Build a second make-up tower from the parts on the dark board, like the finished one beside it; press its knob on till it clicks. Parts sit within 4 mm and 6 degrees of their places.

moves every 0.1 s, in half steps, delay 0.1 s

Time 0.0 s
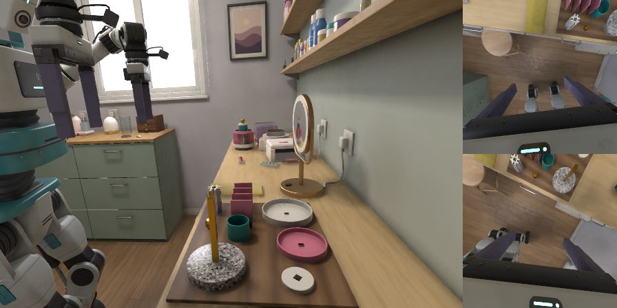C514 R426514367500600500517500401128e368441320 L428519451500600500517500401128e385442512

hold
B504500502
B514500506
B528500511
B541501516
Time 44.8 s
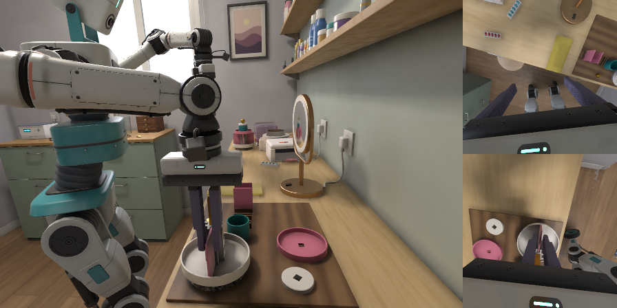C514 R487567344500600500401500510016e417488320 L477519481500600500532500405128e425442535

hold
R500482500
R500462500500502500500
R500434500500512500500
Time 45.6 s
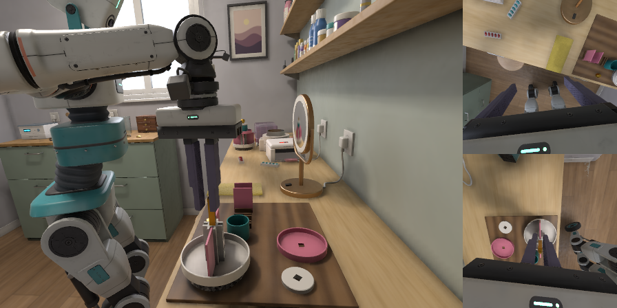C514 R488543346500600500406500533016e418489320 L477519481500600500532500405128e425442535

R512460546499538502506
R513484548500536500500
R514500546500536500500
R515510555500538500500
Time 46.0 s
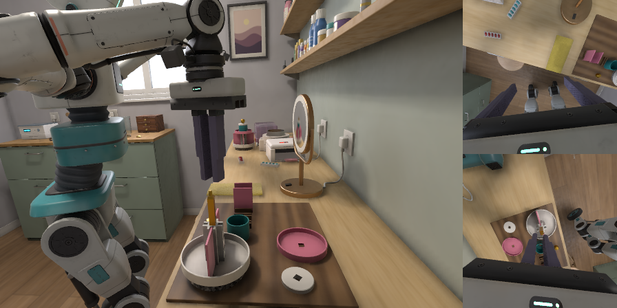C514 R490538355500600500417500555017e424486321 L477519481500600500532500405128e425442535

R518518565500538500500
R519524572500538500500
R520524575500538500500
R520524575501538498500
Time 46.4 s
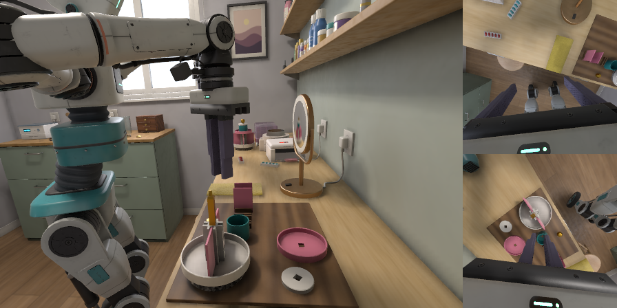C514 R494543372499600499439500579022e436482326 L477519481500600500532500405128e425442535

R520524575503538499500
R521524573503538499500
R521524573500538500500e557482540
R520522575500536500500
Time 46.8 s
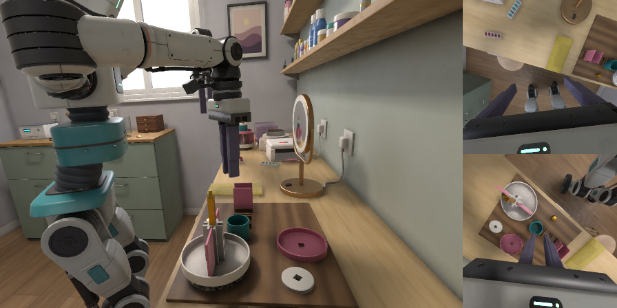C514 R498547386500600500461500592022e445480331 L477519481500600500532500405128e425442535

R522522575501536498500
R521524573501538498500
R520524570501538498500
R516526558501534498500
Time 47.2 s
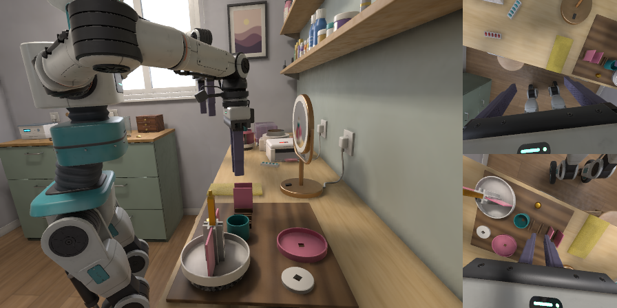C514 R503553405500600499492501600022e461478344 L477519481500600500532500405128e425442535

R512530541500530500500
R508532524502522501500
R504534512503514499500
R502522505501508498500
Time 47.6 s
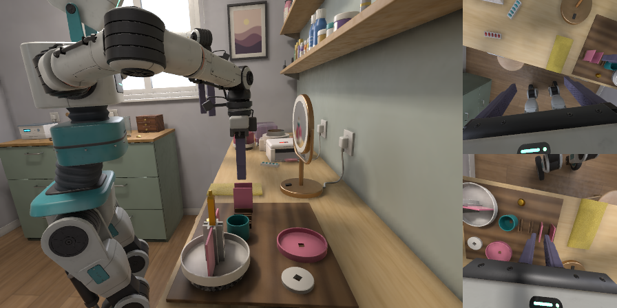C514 R505560411500600500510500600022e465480349 L477519481500600500532500405128e425442535

hold
hold
hold
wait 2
R500512500
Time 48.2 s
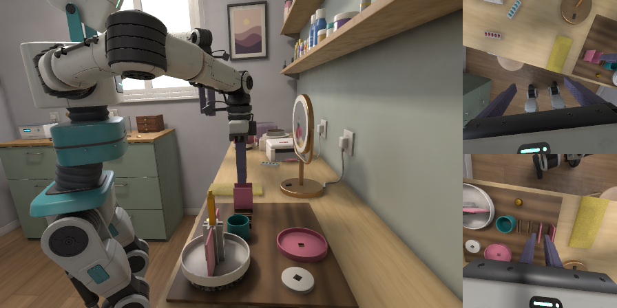C514 R505561411500600500511500599022e465480349 L477519481500600500532500405128e425442535

R498528499502498501500e500502500
R498542499
R500548500
R500540500
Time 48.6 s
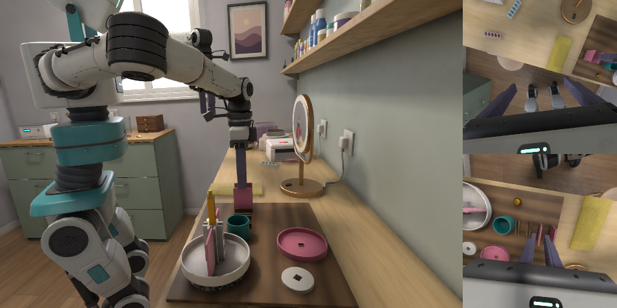C514 R505568411500600501510499600022e466482350 L477519481500600500532500405128e425442535

R500526500
R500512500
hold
hold
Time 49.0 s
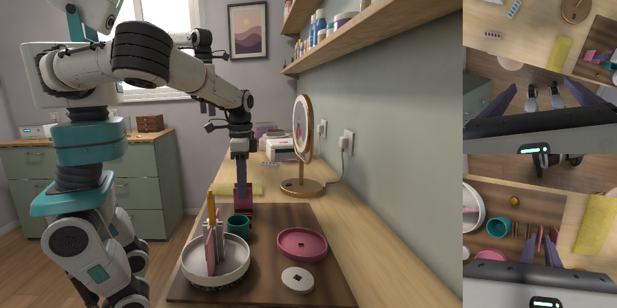C514 R505573411500600501510500600022e466483351 L477519481500600500532500405128e425442535

R500500500500500500478
hold
hold
hold
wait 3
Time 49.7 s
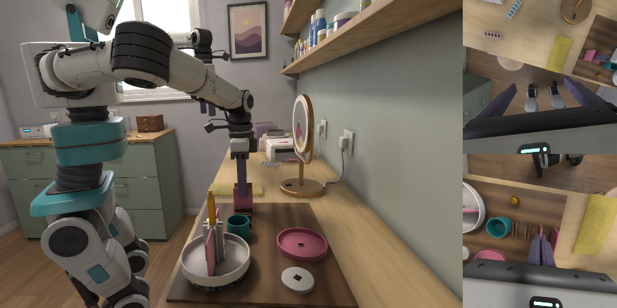C514 R505573411500600501510500600003e466483351 L477519481500600500532500405128e425442535

hold
R500484500500500500504
R498466499
R497442492
R490424481
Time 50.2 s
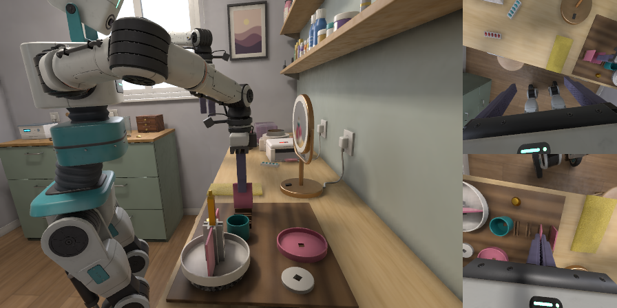C514 R505566411500600501510499600003e465481349 L477519481500600500532500405128e425442535

R476426458
R463442436
R455458422
R453470417
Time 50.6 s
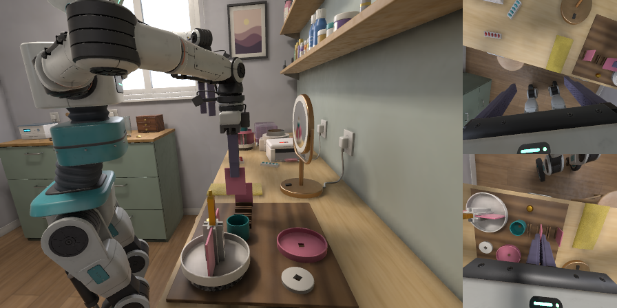C514 R499553400500600501510499600003e457479341 L477519481500600500532500405128e425442535

R452474415
R452472415
R452472415
R454472415
